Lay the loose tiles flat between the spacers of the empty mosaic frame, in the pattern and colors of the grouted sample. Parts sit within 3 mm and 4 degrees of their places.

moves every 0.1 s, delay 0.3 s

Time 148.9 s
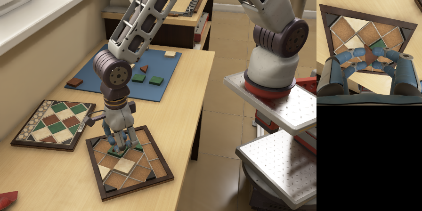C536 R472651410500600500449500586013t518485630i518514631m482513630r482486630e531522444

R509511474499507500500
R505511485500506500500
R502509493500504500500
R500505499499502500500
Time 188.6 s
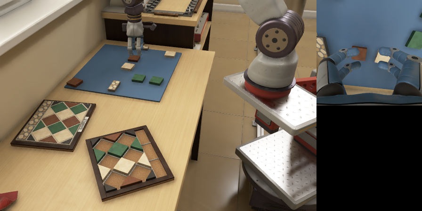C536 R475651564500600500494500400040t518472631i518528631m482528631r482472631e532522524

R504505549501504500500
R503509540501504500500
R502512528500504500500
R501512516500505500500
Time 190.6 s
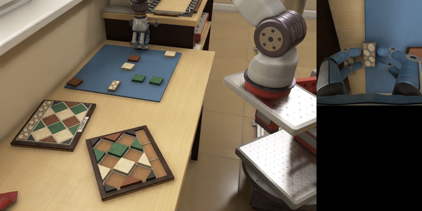C536 R479661598500600500479500402032t518476630i518524629m482524629r482477630e532540546

Rt500501500
Rr500499500
Rt500502500i500498500m500498500r500502500
Rt500505500i500495500m500495500r500505500
Rt500505500i500495500m500495500r500505500
Rt500504500i500495500m500495500r500505500
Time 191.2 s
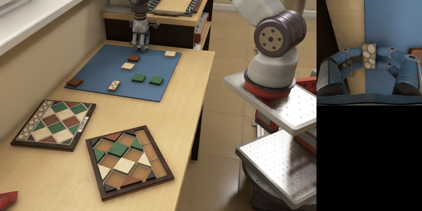C536 R479662598500600500479500402032t518476631i518524631m482524631r482476631e532541546

Rt500499499i500498499m500498499r500502499
Rt500501498i500495497m500495497r500505497
Rt500502498i500494497m500494497
Ri500496498m500495498
Ri500495498r500506498
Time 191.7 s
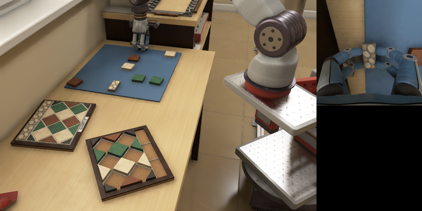C536 R479662598500600500479500402025t518479631i518520631m482521631r482480631e532540546

Rt500503499m500495498
hold
R500500500
R500498500
R500495500
R500490499
R500486497
R501481490500503500500
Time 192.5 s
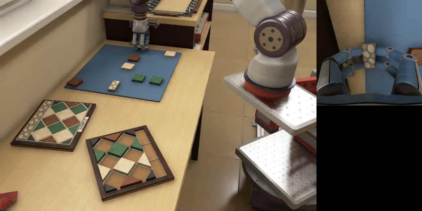C536 R479662598500600500479500402024t518479630i518519630m482520630r482480631e532540546

R502479480500506500500
R503482466500507500500
R504489454500507500500
R506494449500507500500
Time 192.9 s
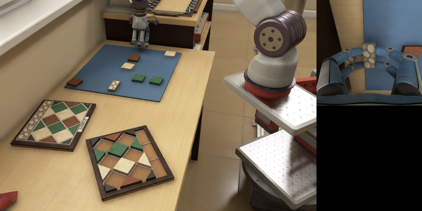C536 R479656596500600500477500403024t518479630i518519630m482520630r482480631e533536544

R506498447499507500500
R506500446499507500500
R505500446500507500500
R505499447500507500500
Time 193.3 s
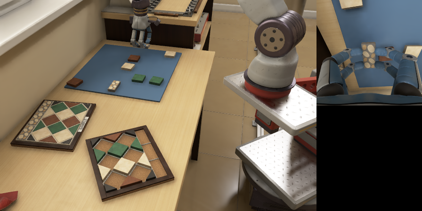C536 R481651578500600501467501406024t518479630i518519630m482520630r482480631e536525533

R506500447499507499500
R506500447499507499500
R506500447499507500500
R506500447500507500500
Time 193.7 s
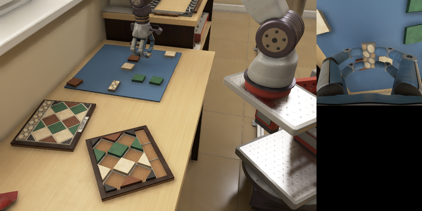C536 R483651558499600501458501409024t518479630i518519630m482520630r482480631e537517521

R506499447500507500500
R505499446499507500500
R505500447499507500500
R506500447500507500500
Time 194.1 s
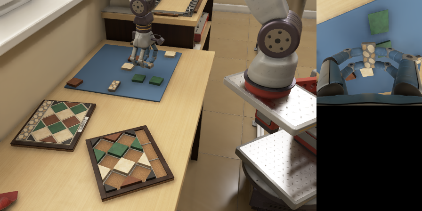C536 R485651535500600500448500414024t518479630i518519630m482520630r482480631e537512509

R506500447500507500500
R505500447499507500500
R505500447499507500500
R506499447499507500500
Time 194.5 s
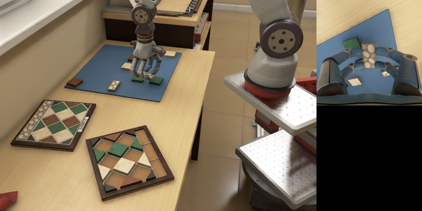C536 R488651509500600501438500421024t518479630i518519630m482520630r482480631e538509496

R506500447499507500500r500507497
R505500447500507500500
R505500446500507500500
R506500446499507500500
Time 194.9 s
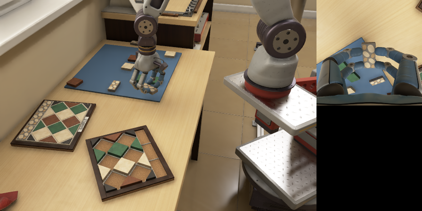C536 R490651488500600501431500427024t518479630i518519630m482520630r482480631e539507484

R506500447499507500500
R505500447499507500500
R505500447499507500500
R506500447499507500500
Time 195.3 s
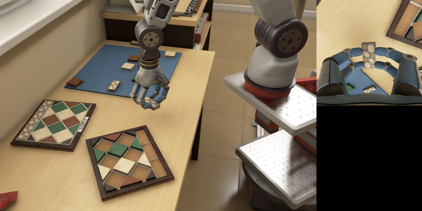C536 R492651465500600501424500435024t518479630i518519630m482520630r482480631e541507471

R505499447499507500500
R505500447500507500500
R505500447500507500500
R505502448499507500500
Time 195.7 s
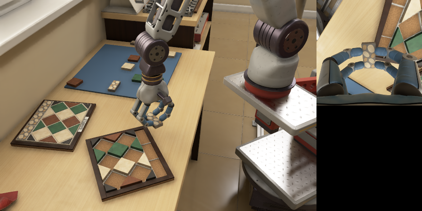C536 R495651442500600500417500444024t518479630i518519630m482520630r482480631e542509459

R505504451499507500500
R504508460499507500500
R503511471499506500500
R501511484500505500500
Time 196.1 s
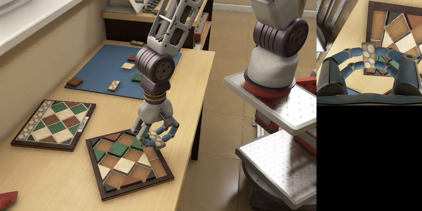C536 R497651416500600501411500454024t518479630i518519630m482520630r482480631e544512447

R501509494500504500500
R500505498499503500500
hold
hold
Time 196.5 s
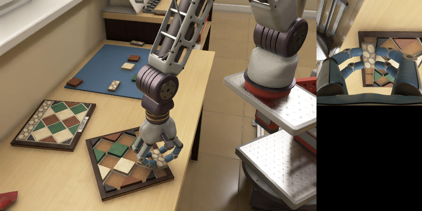C536 R498655402500600501407500463024t518479630i518519630m482520630r482480631e543517438

hold
hold
hold
hold
R500503500
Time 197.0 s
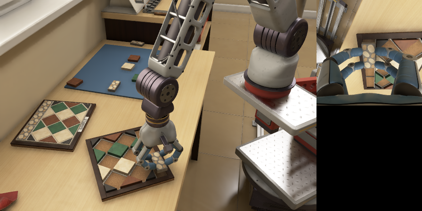C536 R498657402500600500406500465024t518479630i518519630m482520630r482480631e542518437

R499506500
R499508500
R499507500
R500506500
R500504500
R500502500
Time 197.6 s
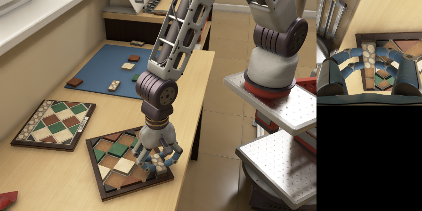C536 R498659402500600500406500465024t518479630i518519630m482520630r482480631e541519437

R500501500
hold
hold
Rt500502499i500496498m500496498r500505497
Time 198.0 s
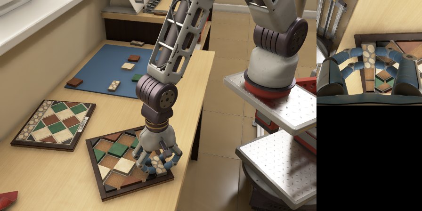C536 R498661402500600500406500465024t518479630i518519630m482520630r482480631e540520436

Rt500501500i500499500m500499500r500502499
R500500500t500499500i500501500m500501500r500499500
hold
Rt500498500i500501500m500502500r500498500
Rt500497500i500504500m500504500r500496500
Rt500494500i500507500m500507500r500493500
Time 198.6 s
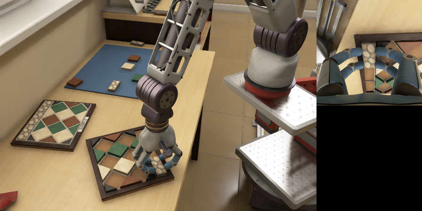C536 R498661402500600500406500465025t518479630i518520630m482520630r482480631e540520436

Rt500491501i500510500m500509500r500491500
Rt500492502i500509500m500508500r500492500
Rt500495501
R501500501
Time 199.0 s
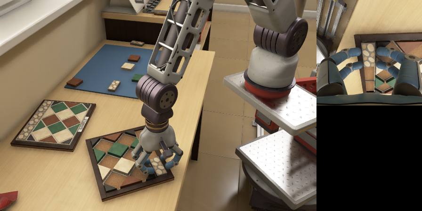C536 R498661402500600500406500465032t518476630i518523630m482524631r482476631e540520436

R504498502t500500499
R508497503
R510501503
R509505503
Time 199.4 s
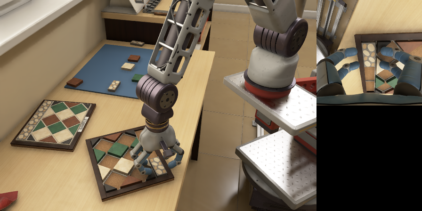C536 R498661402500600500406500465048t518468632i518532631m482532631r482468631e540520436

R505502502
R503497502
R501492502i500499500
R499487503500501500500
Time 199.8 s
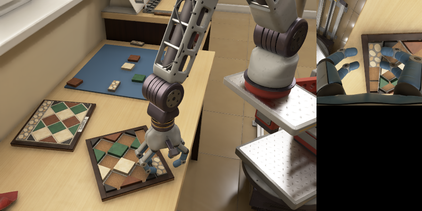C536 R502661403500600500406500465049t518468631i518533631m482533630r482468631e541519436

R498482510501502500500
R497480520501504500500
R494483534500505500500
R492490545500505500500
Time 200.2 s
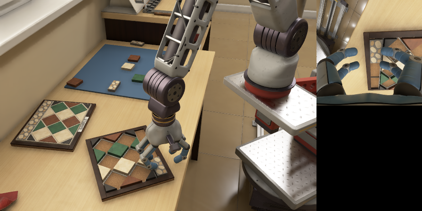C536 R502658404500600500406500466048t518468631i518532631m482532631r482468631e543517438

R492495551501504499500
R492499553501504499500
R492500553501504500500
R492500553501505500500
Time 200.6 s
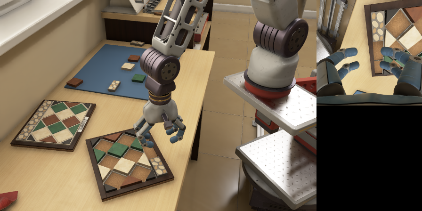C536 R500651421500600500404500473048t518468631i518532631m482532631r482468631e545511448

R492500553501505500500
R492500553501504500500
R492500553501504500500
R491500553501505500500
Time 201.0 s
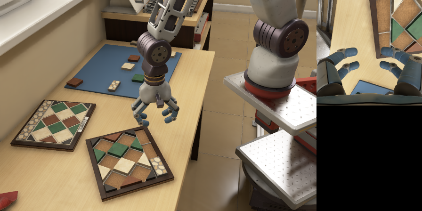C536 R496651444501600501402501479048t518468631i518532631m482532631r482468631e543508460

R492500552501505500500
R492500552501504500500
R492500553502504500500
R491500553502505500500
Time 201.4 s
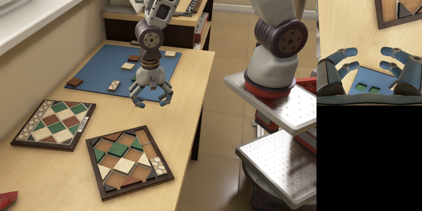C536 R493651467501600501401501486048t518468631i518532631m482532631r482468631e540507472

R491500553501505501500
R492500553501505500500
R492500552501504500500
R491500552501504500500
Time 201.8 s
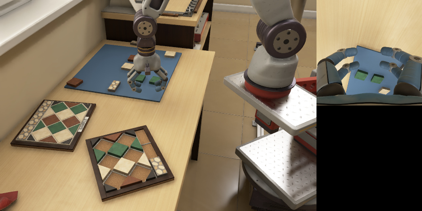C536 R489651490501600502400501493048t518468631i518532631m482532631r482468631e539507484

R492500553501505500500
R492500553501505500500
R491500553502504500500
R491500553502504500500
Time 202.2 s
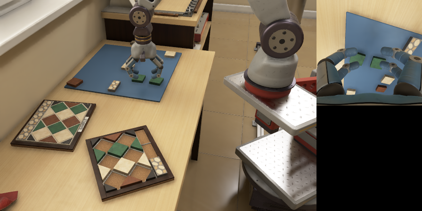C536 R486651510501600502400501498048t518468631i518532631m482532631r482468631e537509497

R492500553501505500500
R492500553501505500500
R491500552501504501500
R492500552501504501500
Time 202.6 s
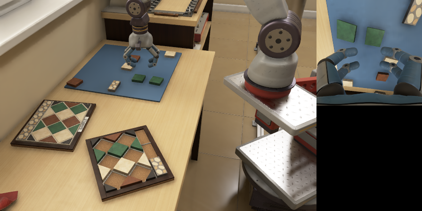C536 R482651536501600504400501506048t518468631i518532631m482532631r482468631e535513509

R492500553501505500500
R491500553501505500500
R492501553501504500500
R492501553501504500500
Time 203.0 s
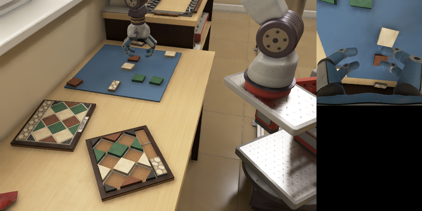C536 R479651559501600504401501513048t518468631i518532631m482532631r482468631e534519521

R492500553501505500500
R491500553502505501500
R491501552502505501500
R492502548501504500500
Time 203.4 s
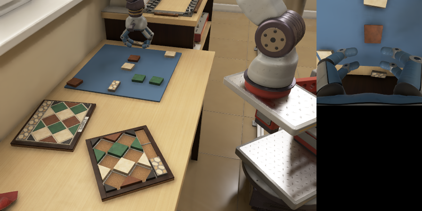C536 R476651583502600504402501520048t518468631i518532631m482532631r482468631e532528533

R494506540501504500500
R495509530501504501500
R497510517501504501500
R499508508501504500500
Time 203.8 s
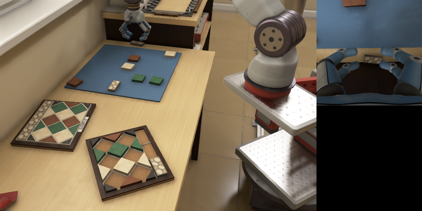C536 R472651604502600506404500526048t518468631i518532631m482532631r482468631e531539544

R500505502
R500502500500501500500
hold
hold
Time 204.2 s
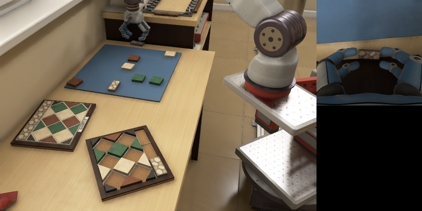C536 R471655611502600506405500532048t518468631i518532631m482532631r482468631e529547549

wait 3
Rt500496505i500504505m500504505r500496505
R500501501t500493510i500507510m500506510r500493510
R500502501t500492512i500506512m500506512r500492513
R501504501t500491510i500506510m500506510r500491511
R500504501i500507507m500507507r500493506
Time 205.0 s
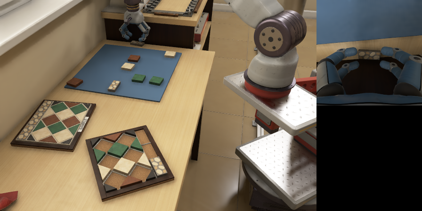C536 R471655611502600506405500532053t518466634i518534634m482535634r482465634e529547549

R500504501t500496502
R500505500t500499500i500503501
R500506500m500501500
R500506500
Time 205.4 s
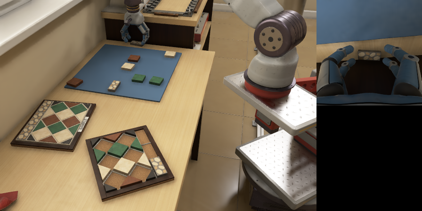C536 R471657611502600506405500532073t518456646i518544646m482544646r482454646e529548549

R500504500t500499500
R500503500
hold
hold
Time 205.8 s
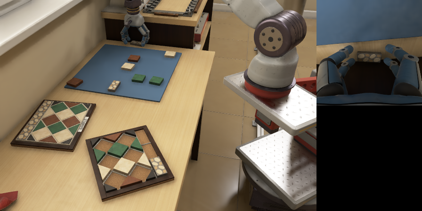C536 R471659611502600506405500532075t518455646i518546646m482546647r482454647e528549550

hold
R500501500
R500503499
R501504499
R501503500
R500503500
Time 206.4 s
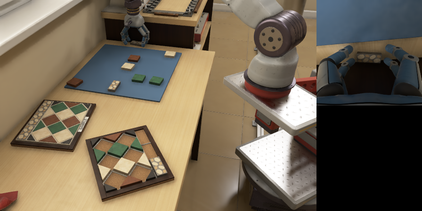C536 R471660611502600506405500532076t518454646i518546646m482546647r482454647e528550550

hold
R500501500
hold
hold
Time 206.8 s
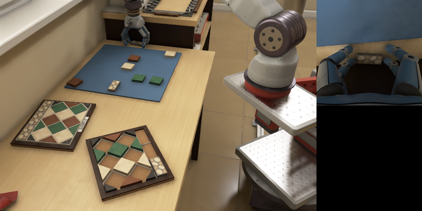C536 R471661611502600506405500532076t518454646i518546646m482546647r482454647e528550550

R500501500t500504497i500496497m500496498r500504498
Rt500505496i500495496m500495496r500507494
R500502500t500506494i500494494m500494494
Rt500506493i500495493m500495493r500505493
R500501500t500504495i500497497m500499500r500501500
Rt500501503i500496502m500495502r500505501
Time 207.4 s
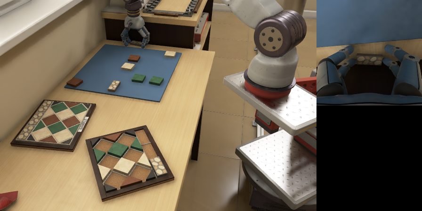C536 R471662611502600506405500532068t518458644i518542644m482542645r482458644e528550550

Rt500502504i500495503m500493502r500507501
Ri500494500m500491498r500508498
Rt500503499m500492498r500508498
hold
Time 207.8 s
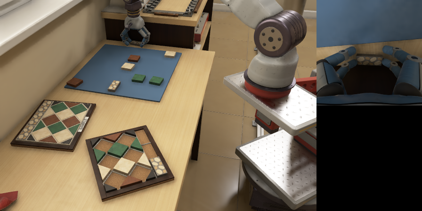C536 R471662611502600506405500532058t518464638i518537639m482540641r482461640e528551550

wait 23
Rt500498501i500503501m500495500r500504500
Rt500495502i500507503m500499501r500500502
Rt500493503i500509504m500502502r500497503
Ri500507503m500502502r500496503
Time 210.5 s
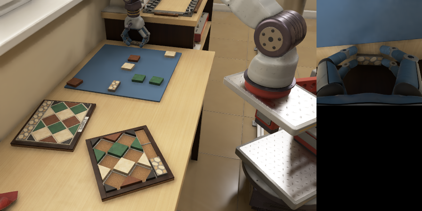C536 R471662611502600506405500532049t518466640i518531640m482539641r482462640e528551550

Ri500504501m500502501
Rm500501501r500499501
Ri500502500
R500501500m500499500r500501500
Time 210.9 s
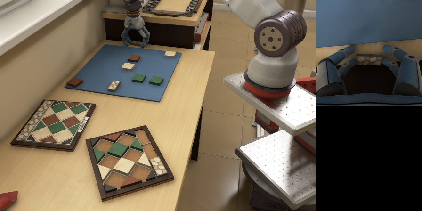C536 R471662611502600506405500532064t518459643i518540643m482542643r482458643e528551550

Ri500502500
Ri500502500
hold
Ri500503500
Rt500501498i500500498m500498498r500502498
R499501500t500505493i500496493m500495493r500505493
R499502500i500495493m500499500r500504495
Rt500503499i500498501m500497501r500503501
Rt500501504i500496504m500491502r500508503
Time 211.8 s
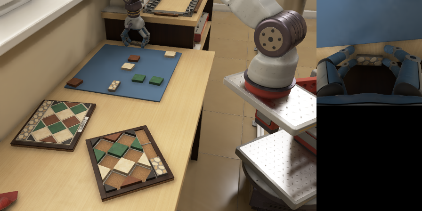C536 R472663611502600506405500532065t518460642i518541642m482541643r482459642e528551550

R500500500t500505503i500490502m500485498r500513501
Rt500507501i500487499m500483497r500517498
hold
hold
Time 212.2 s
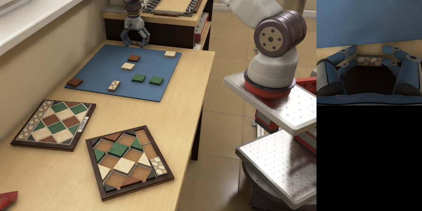C536 R471663611502600506405500532056t518464641i518536641m482540642r482460642e528551550

hold
R500498500
R500496499
R500493498
R499491496
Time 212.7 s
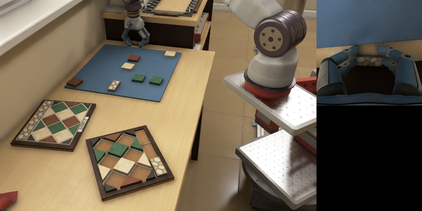C536 R471663611502600506405500532038t518471641i518525639m482540642r482461642e528551550

R497492491
R494495485
R490497480
R487498475
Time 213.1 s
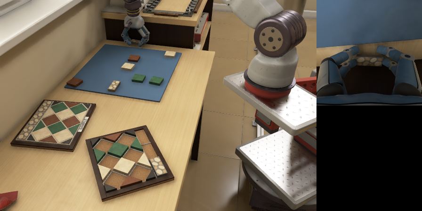C536 R471660610502600506405500532038t518471641i518524639m482540642r482461642e528549549

R486500473
R486500473
R488501477
R490501481
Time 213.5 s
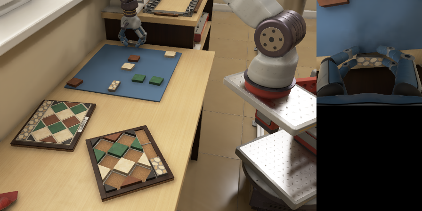C536 R467659602502600506405500532038t518471641i518524639m482540642r482461642e526546545

R493502487
R496502491
R498503496
R499503499
